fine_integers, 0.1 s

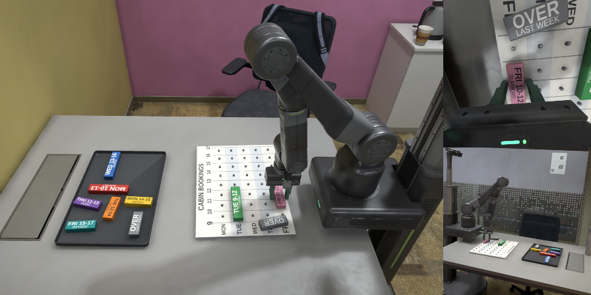R 283 -26 30, 0 0 -100, 100 5 0, 42. Base. Camera 482 793 932, 0 -77 -64, -100 -1 1
28285,-2639,3007,21598,22783,13,4212,0,0,0

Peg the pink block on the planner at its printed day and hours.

28265,-2618,3083,21599,22784,25,4212,0,-1,-1
